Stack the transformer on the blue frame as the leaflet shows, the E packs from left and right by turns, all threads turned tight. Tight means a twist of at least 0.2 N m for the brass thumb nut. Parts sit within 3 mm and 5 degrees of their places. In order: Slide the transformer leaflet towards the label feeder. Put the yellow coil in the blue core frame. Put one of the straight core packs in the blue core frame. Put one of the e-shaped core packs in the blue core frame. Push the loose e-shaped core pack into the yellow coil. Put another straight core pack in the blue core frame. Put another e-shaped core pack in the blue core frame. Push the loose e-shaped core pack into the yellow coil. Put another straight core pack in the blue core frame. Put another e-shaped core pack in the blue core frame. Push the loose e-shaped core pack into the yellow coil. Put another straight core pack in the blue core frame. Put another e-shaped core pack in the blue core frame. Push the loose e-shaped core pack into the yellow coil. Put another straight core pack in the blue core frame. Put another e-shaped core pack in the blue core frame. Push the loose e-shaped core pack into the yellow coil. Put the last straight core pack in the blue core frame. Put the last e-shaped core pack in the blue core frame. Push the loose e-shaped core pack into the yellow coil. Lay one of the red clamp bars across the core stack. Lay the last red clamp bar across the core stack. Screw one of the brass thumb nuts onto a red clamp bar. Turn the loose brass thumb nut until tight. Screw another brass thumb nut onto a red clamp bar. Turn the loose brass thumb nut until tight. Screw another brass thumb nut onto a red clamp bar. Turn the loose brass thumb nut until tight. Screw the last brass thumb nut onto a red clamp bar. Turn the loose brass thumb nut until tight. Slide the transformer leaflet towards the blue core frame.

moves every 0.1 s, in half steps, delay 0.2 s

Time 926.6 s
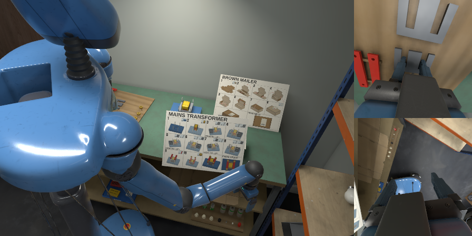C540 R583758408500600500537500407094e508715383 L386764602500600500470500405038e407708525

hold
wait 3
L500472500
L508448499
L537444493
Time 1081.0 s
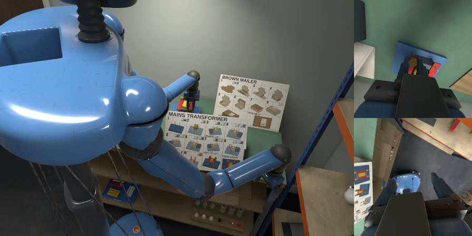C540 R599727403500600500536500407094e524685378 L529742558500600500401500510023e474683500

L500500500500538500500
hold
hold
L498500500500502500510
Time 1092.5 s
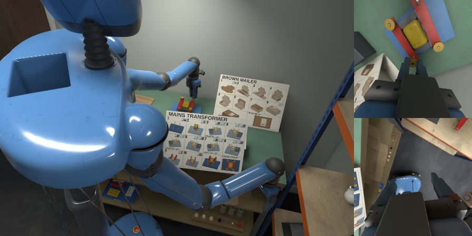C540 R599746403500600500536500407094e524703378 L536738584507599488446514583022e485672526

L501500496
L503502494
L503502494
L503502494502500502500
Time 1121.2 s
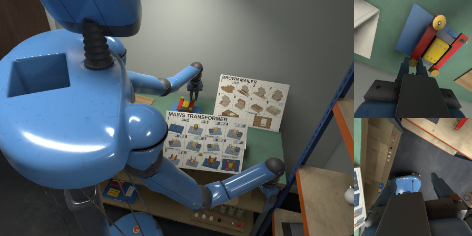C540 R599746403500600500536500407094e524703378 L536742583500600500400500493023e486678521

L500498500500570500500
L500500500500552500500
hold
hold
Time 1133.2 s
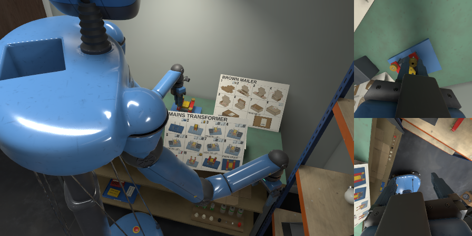C540 R599735403500600500536500407094e524692378 L511739563508599489443514581022e464693503

L503502496504500501500
L503502496508500503500
L502504498513500508500
L500506500515500510500
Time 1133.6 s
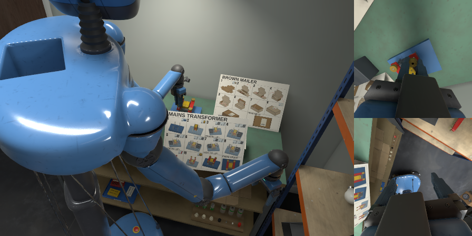C540 R599735403500600500536500407094e524692378 L511739563507599491442512581022e464693502

L500508500511500507500
L500510502
hold
L500502500
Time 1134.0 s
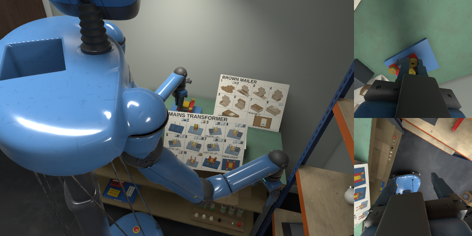C540 R599735402500600500536500407094e524692378 L512740563501600500442500581022e465695499

hold
hold
L500502500
L500506500500506502500
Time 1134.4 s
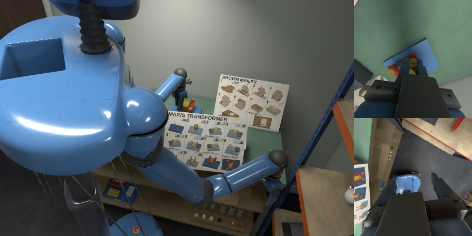C540 R599735403500600500536500407094e524692378 L512741563501600500442500581022e465695499

L500504500500544502500
L500502500500586500500
L500502500500604500500
L500502500500608500500
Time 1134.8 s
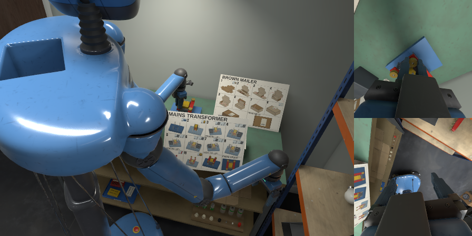C540 R599735402500600500536500407094e524692378 L511742563500600500462500593022e465695499

L500502500500608500500
L500502500500608500500
L500502500500608500500
L500502500500608500500
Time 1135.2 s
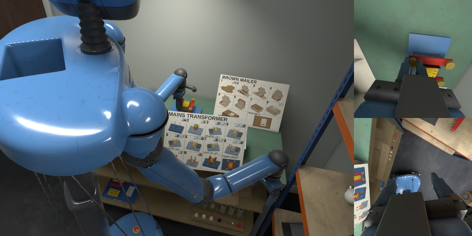C540 R599735403500600500536500407094e524692378 L511742563500600500542500591022e465695499

L500502500500608500500
L500502500500608500500
L500502500500608500500
L500502500500608500500
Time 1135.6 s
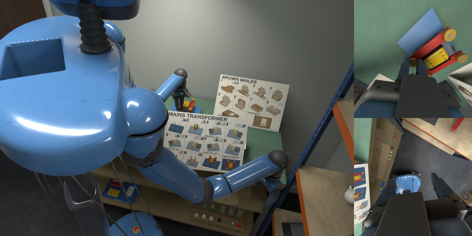C540 R599735403500600500536500407094e524692378 L511742563500600500595500531022e465695499

L500502500500608500500
L500502500500608500500
L500502500500608500500
L500502500500608500500
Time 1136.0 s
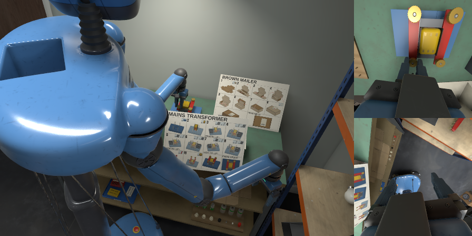C540 R599735403500600500536500407094e524692378 L511742563500600500588500452022e465695499

L500502500500608500500
L500502500500608500500
L500502500500606500500
L500502500500606500500
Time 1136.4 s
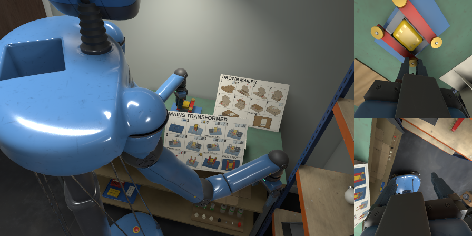C540 R599735403500600500536500407094e524692378 L511742563500600500524500403022e465695499

L500502500500608500500
L500502500500608500500
L500502500500608500500
L500502500500608500500
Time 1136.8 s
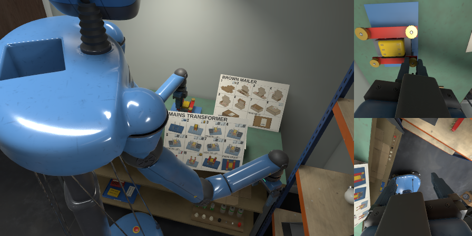C540 R599735403500600500536500407094e524692378 L511742563500600500446500416022e465695499

L500502500500608500500
L500502500500608500511
L500502500500608500500
L500502500500592500500
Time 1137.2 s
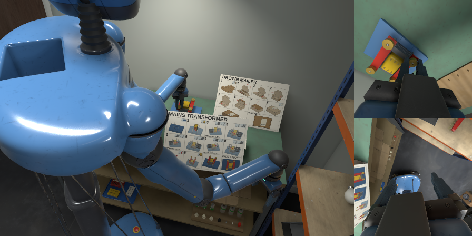C540 R599735403500600500536500407094e524692378 L511742563500600500402500482022e465695499

L500500500500516500500
L500498500500434500500
L500498500500398500500
L498500500500390500500
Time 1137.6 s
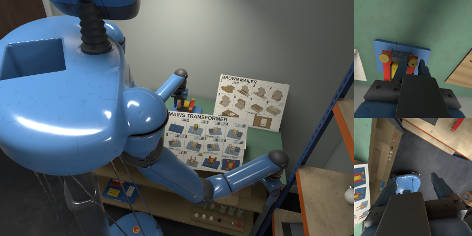C540 R599735403500600500536500407094e524692378 L512742563500600500403500524033e465695499

L498500500500390500500
L500500500500390500500
L500498500500390500500
L500498500500390500500
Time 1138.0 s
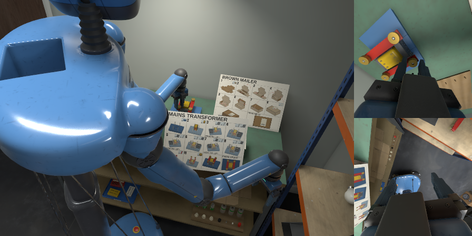C540 R599735403500600500536500407094e524692378 L511742563500600500421500438033e465695499

L500500500500390500500
L500500500500392500500
L500498500500392500500
L500498500500390500500
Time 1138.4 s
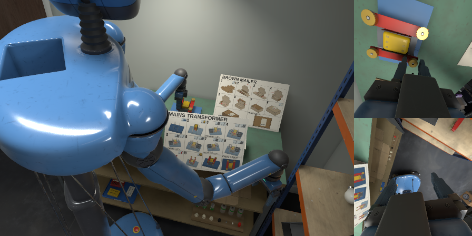C540 R599735403500600500536500407094e524692378 L512742563500600500493500400033e465695499

L500500500500390500500
L500500500500390500500
L500500498500390500500
L500500498500390500500
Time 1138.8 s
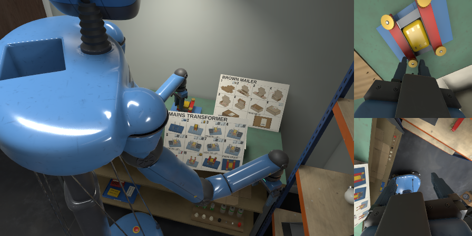C540 R599735403500600500536500407094e524692378 L512742563500600500569500428033e465694499

L498500500500390500500
L498498500500392500500
L500498500500390500500
L500500500500390500500
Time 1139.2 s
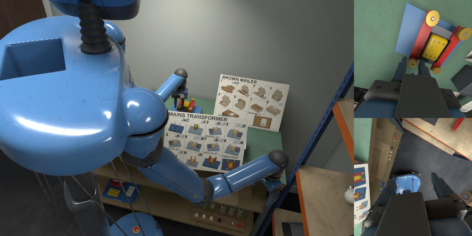C540 R599735403500600500536500407094e524692378 L511742563500600500600500503033e465695499

L500500500500390500500
L500500500500390500500
L500500500500392500500
L500498500500392500500
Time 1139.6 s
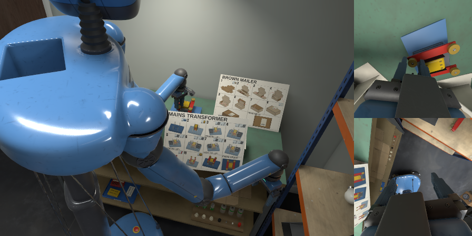C540 R599735403500600500536500407094e524692378 L512742563500600500565500576033e465695499

L500498500500390500500
L500500500500390500467
L500500498500390500500
L498500498500398500500
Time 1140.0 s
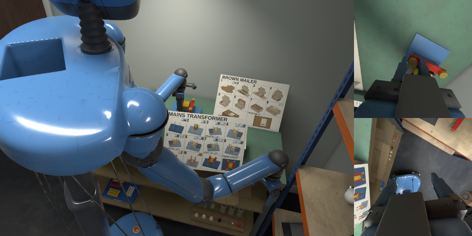C540 R599735403500600500536500407094e524692378 L512742563500600500487500599033e465694499

L498500500500438500500
L500498500500478500500
hold
hold
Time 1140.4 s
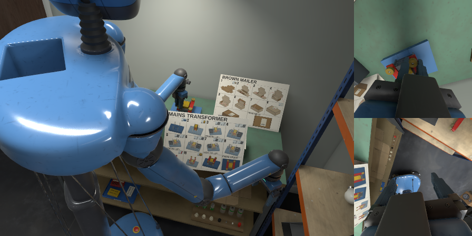C540 R599735403500600500536500407094e524692378 L511742563500600500434501575022e465695499

L500498500
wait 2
L500498500500546500500
L500498500500592500500
L500498500502608500500
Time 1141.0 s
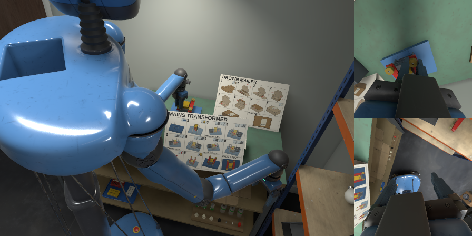C540 R599735403500600500536500407094e524692378 L511742563500600500437501578022e465695499

L500498500502610500500
L500498500500610500500
L500498500500610500500
L500498500500610500500
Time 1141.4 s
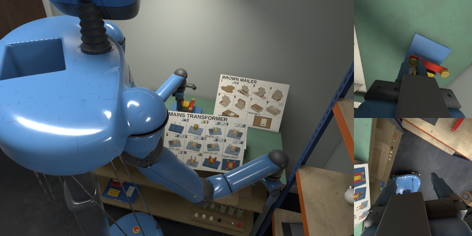C540 R599735403500600500536500407094e524692378 L511742563500600500514500599022e465695499

L500498500500610500500
L500498500500610500500
L500498500500610500500
L500498500500610500500
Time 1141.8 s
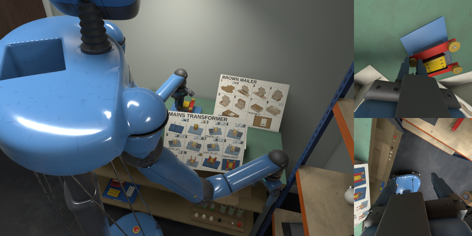C540 R599735403500600500536500407094e524692378 L511742563500600500583500556022e465695499

L500498500500608500500
L500498500500610500500
L500498500500610500500
L500498500500610500500
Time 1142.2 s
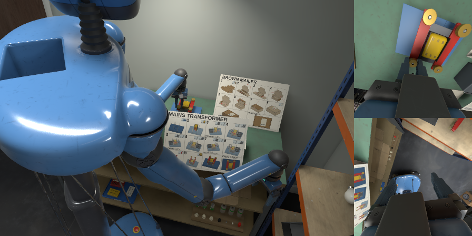C540 R599735403500600500536500407094e524692378 L511742563500600500597500476022e465695499

L500498500500610500500
L500498500500610500500
L500498500500608500500
L500498500500608500500
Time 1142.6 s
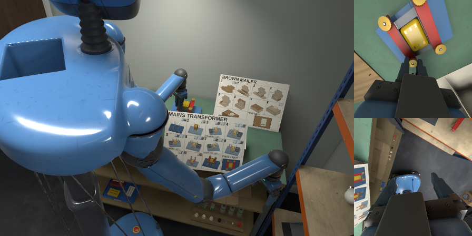C540 R599735403500600500536500407094e524692378 L511743563500600500547500412022e465695499

L500498500500610500500
L500498500500610500500
L500498500500610500500
L500498500500610500500
